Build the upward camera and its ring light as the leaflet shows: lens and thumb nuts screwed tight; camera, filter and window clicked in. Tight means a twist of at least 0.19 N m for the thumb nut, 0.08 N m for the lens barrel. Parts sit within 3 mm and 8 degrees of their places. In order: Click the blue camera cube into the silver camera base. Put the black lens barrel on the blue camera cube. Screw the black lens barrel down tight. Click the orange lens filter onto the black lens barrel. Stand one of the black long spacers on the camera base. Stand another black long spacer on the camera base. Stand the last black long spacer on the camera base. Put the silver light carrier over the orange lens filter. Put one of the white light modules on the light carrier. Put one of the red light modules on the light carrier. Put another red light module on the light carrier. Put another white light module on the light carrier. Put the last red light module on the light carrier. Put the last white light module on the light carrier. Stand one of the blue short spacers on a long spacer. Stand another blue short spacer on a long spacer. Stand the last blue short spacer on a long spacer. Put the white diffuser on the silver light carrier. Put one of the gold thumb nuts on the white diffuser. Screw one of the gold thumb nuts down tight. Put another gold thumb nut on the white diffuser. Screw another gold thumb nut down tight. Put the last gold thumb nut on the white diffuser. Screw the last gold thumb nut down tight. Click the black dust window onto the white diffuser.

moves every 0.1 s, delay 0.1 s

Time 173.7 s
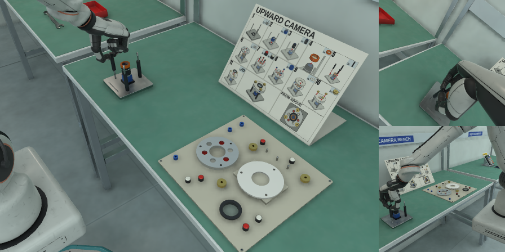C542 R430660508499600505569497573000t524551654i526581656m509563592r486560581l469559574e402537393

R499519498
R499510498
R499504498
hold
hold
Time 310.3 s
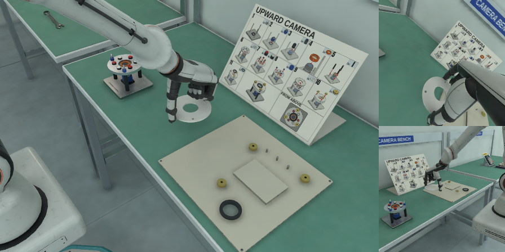C542 R496655442502600500575499567082t521496677i521636678m509564589r485561580l469560572e412528363

R474492529
R468492534
R464490538
R464490538
R464490538
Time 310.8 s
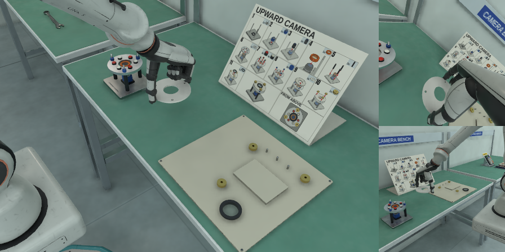C542 R480650460502600500575498566082t521496677i521636678m509564589r485561580l469560572e408528366

R465491538
R464490538
R464490538
R464490538
R464490537
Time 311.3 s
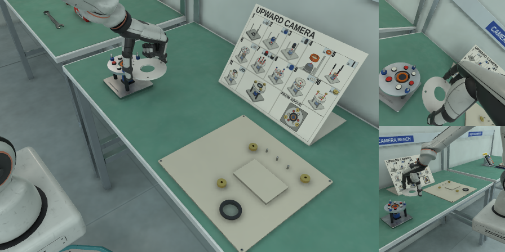C542 R460645481502600500575499566082t521496677i521636678m509564589r485561580l469560572e406530374

R466490536
R468490534501500500500
R472495529
R479504521
R488511513
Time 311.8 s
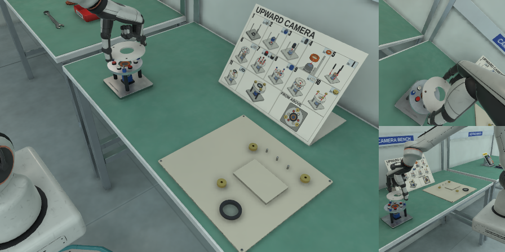C542 R443642500502600500575498566082t521496677i521636678m509564589r485561580l469560572e403533385

R495515505
R499513500
R500506498
hold
hold
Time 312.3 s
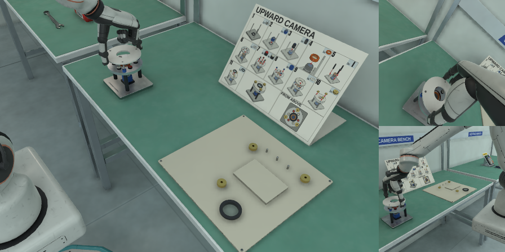C542 R441648503502600501575498566082t521496677i521636678m509564589r485561580l469560572e404535388

hold
hold
R501499498
R501499497
hold
hold
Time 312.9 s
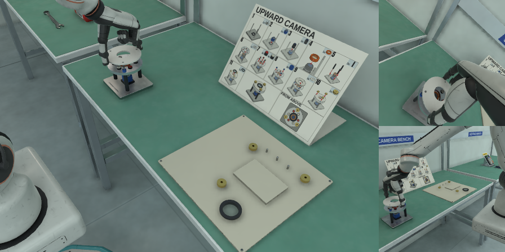C542 R441648502502600501575498566082t521496677i521636678m509564589r485561580l469560572e404534387

hold
R500502500499500501500
R501505500
R501506499
R500504498
R500502498
